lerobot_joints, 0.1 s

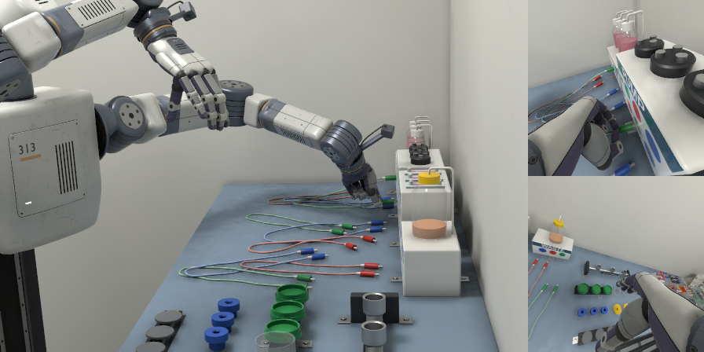R joints 125 8 -79 95 -91 101 -93, 443 76 345, 0 0 -100, 100 0 0, 96, tips 15 -12 123, 21 106 124, 4 106 125, -13 107 122, -28 104 102. L joints 26 89 -37 95 49 -91 144, 419 686 29, 33 21 -92, 60 -80 4, 0, tips 16 -38 106, 19 -53 108, 7 -45 65, -10 -42 58, -22 -41 52. Torso joints 624. Base. Camera 1455 -973 614, -62 74 -25, 78 63 -5
{"right_j1.pos": 124.5, "right_j2.pos": 7.7, "right_j3.pos": -78.9, "right_j4.pos": 95.1, "right_j5.pos": -91.5, "right_j6.pos": 101.0, "right_j7.pos": -93.0, "right_grip.pos": 100, "right_thumb_x.pos": 14.9, "right_thumb_y.pos": -12.0, "right_thumb_z.pos": 123.1, "right_index_x.pos": 21.1, "right_index_y.pos": 105.6, "right_index_z.pos": 124.2, "right_middle_x.pos": 3.9, "right_middle_y.pos": 106.3, "right_middle_z.pos": 125.3, "right_ring_x.pos": -12.6, "right_ring_y.pos": 106.7, "right_ring_z.pos": 121.6, "right_little_x.pos": -28.1, "right_little_y.pos": 104.4, "right_little_z.pos": 102.2, "left_j1.pos": 26.0, "left_j2.pos": 89.1, "left_j3.pos": -36.7, "left_j4.pos": 94.9, "left_j5.pos": 48.9, "left_j6.pos": -90.8, "left_j7.pos": 144.1, "left_grip.pos": 0, "left_thumb_x.pos": 16.2, "left_thumb_y.pos": -37.7, "left_thumb_z.pos": 106.2, "left_index_x.pos": 18.9, "left_index_y.pos": -53.1, "left_index_z.pos": 108.0, "left_middle_x.pos": 6.9, "left_middle_y.pos": -44.7, "left_middle_z.pos": 65.1, "left_ring_x.pos": -9.9, "left_ring_y.pos": -42.1, "left_ring_z.pos": 57.8, "left_little_x.pos": -21.9, "left_little_y.pos": -41.0, "left_little_z.pos": 52.4, "t1.pos": 623.9, "forward.pos": 0.0, "left.pos": 0.0, "turn_left.pos": 0.0}

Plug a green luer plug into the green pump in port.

{"right_j1.pos": 124.5, "right_j2.pos": 7.7, "right_j3.pos": -78.9, "right_j4.pos": 95.1, "right_j5.pos": -91.5, "right_j6.pos": 100.9, "right_j7.pos": -93.0, "right_grip.pos": 100, "right_thumb_x.pos": 14.9, "right_thumb_y.pos": -12.0, "right_thumb_z.pos": 123.1, "right_index_x.pos": 21.1, "right_index_y.pos": 105.6, "right_index_z.pos": 124.3, "right_middle_x.pos": 3.9, "right_middle_y.pos": 106.3, "right_middle_z.pos": 125.3, "right_ring_x.pos": -12.6, "right_ring_y.pos": 106.7, "right_ring_z.pos": 121.6, "right_little_x.pos": -28.1, "right_little_y.pos": 104.3, "right_little_z.pos": 102.2, "left_j1.pos": 25.6, "left_j2.pos": 89.9, "left_j3.pos": -37.0, "left_j4.pos": 95.5, "left_j5.pos": 49.3, "left_j6.pos": -90.1, "left_j7.pos": 144.8, "left_grip.pos": 0, "left_thumb_x.pos": 18.2, "left_thumb_y.pos": -44.5, "left_thumb_z.pos": 103.2, "left_index_x.pos": 20.0, "left_index_y.pos": -46.0, "left_index_z.pos": 104.0, "left_middle_x.pos": 6.9, "left_middle_y.pos": -44.7, "left_middle_z.pos": 63.9, "left_ring_x.pos": -10.7, "left_ring_y.pos": -43.0, "left_ring_z.pos": 56.7, "left_little_x.pos": -21.7, "left_little_y.pos": -41.7, "left_little_z.pos": 51.0, "t1.pos": 624.0, "forward.pos": 0.0, "left.pos": 0.0, "turn_left.pos": 0.0}
